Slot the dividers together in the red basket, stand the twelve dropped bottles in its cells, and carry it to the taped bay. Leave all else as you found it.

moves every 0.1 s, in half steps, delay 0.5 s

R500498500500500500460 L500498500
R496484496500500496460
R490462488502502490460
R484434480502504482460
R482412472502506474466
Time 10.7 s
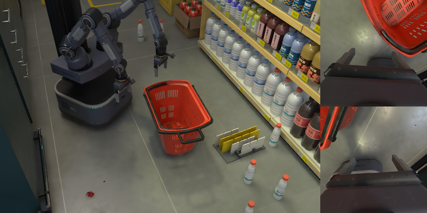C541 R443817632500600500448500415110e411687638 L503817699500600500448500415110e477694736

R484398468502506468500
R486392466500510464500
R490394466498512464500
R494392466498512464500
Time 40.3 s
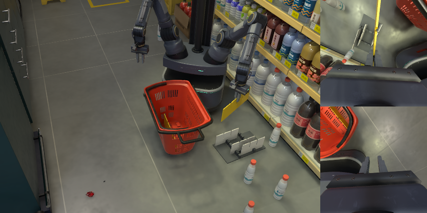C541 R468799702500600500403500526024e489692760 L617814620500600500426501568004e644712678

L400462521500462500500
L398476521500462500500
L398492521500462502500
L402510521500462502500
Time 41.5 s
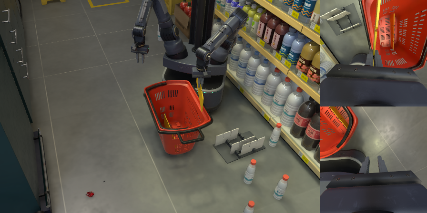C541 R468799702500600500403500526024e489693760 L560799631501600500400501496004e615706678

L460604500e448568462
L462606498e448572466
L466606498e446576472
R500498500 L468600498e452576476
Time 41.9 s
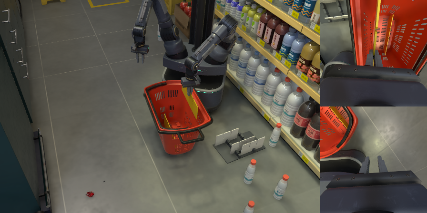C541 R468799702500600500403500526024e489693760 L546818633500600500403500475004e600714671

L476584498
L484562496
L492532498
L498510500
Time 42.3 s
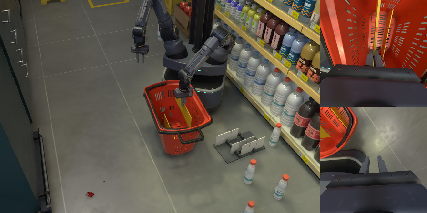C541 R468799702500600500403500526024e489692760 L537840633500600500403500474004e589727664

hold
hold
hold
L500522500
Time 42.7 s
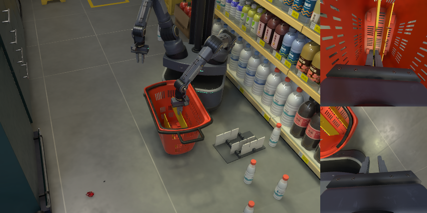C541 R468799702500600500403500526024e489692760 L532856632500600500403500474004e581740660

L500550500
L502578500
L502592498
L502602500
L500596500
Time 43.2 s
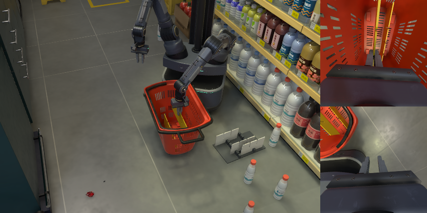C541 R468799702500600500403500526024e489692760 L532856632500600500403500474004e580742660

L500580500
L500558500
L500534500
L500518500500500500518
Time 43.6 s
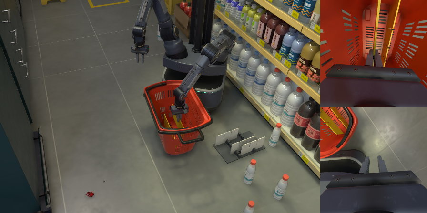C541 R468799702500600500403500526024e489692760 L533873632500600500403500474004e576753658

L500506500
L500500500
hold
hold
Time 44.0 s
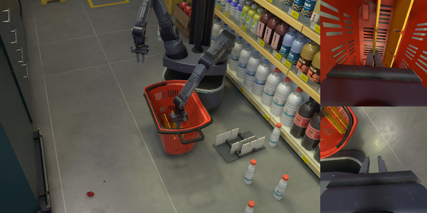C541 R468799702500600500403500526024e489692760 L532889632500600500403500474004e573767657

hold
hold
hold
L500470500
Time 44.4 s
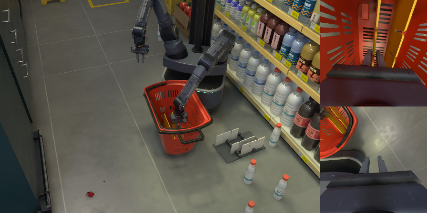C541 R468799702500600500403500526024e489692760 L532891632500600500403500474021e573770658

L500440500e514450496
L500408498498506500500
L502396500500514500500
L502384496500520500500
L508384494500524500500
L512382490500526500500
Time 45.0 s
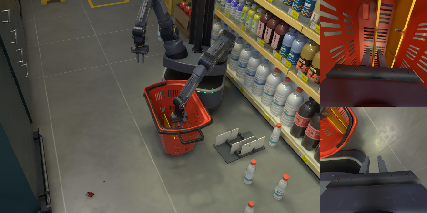C541 R468799702500600500403500526024e489692760 L532887632500600500403500474022e573768658

L516386488502528500500
L524390486502530500500
L532388484500532500500e560440508
L546396484500534498500
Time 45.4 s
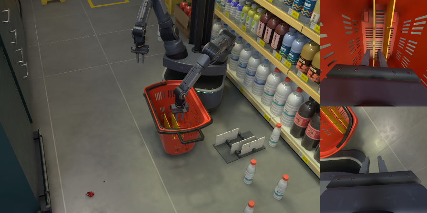C541 R468799702500600500403500526024e489693760 L533865632500600500401500484022e578751658

L558400482500536498500
L572416483500536500500
L586432487500538500500
L600454491502540500500
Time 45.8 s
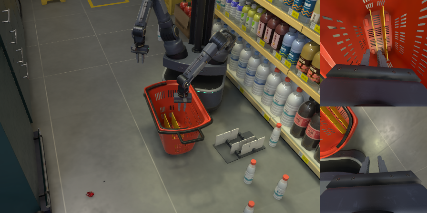C541 R468799702500600500403500526024e489693760 L537842629500600500400500505022e587735660

L608474495502538500500
L612496499500536500500
L614512503500536498500
L612530505500534498500e576500509
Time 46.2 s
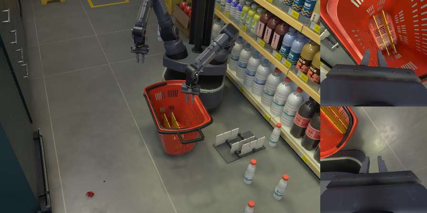C541 R468799702500600500403500526024e489693760 L550823625500600499405500530022e602723663

L608542507500532500500
L600552509500528500500
L594560509500526500500
L592570509500526500500
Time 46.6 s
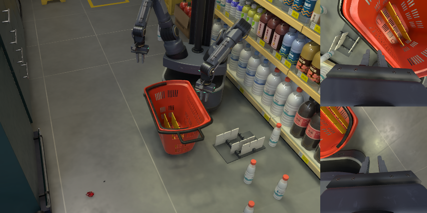C541 R468799702500600500403500526024e489693760 L569818624499600500415500552022e619717667

L586576507500526500500
L582584507500524498500
L572586505500522500500
L566590505500522500500
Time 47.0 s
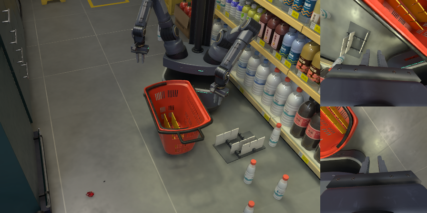C541 R468799702500600500403500526024e489693760 L594828626500600500431500572022e634718668

L560590504500522500500
L544578502498518500500
L530558498498512500500
L516532500e510528492
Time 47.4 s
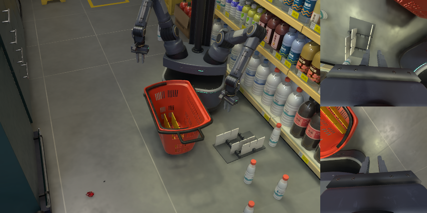C541 R468799702500600500403500526024e489693760 L611845627500600500445500583022e643725666

Le506512498
hold
hold
L494518496
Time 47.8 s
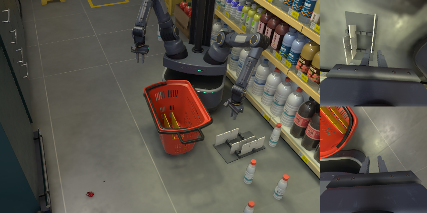C541 R468799702500600500403500526024e489693760 L621861628499600500456499590022e649737661

L486542492
L476568490
L472580488
L476582488
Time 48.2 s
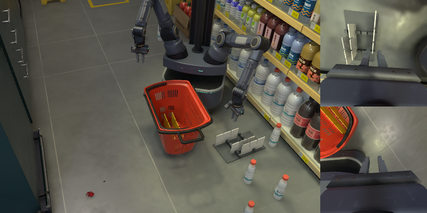C541 R468799702500600500403500526024e489693760 L623865628500600500458500591022e650740660

L482576490
L490562494
L496554498
L500542500
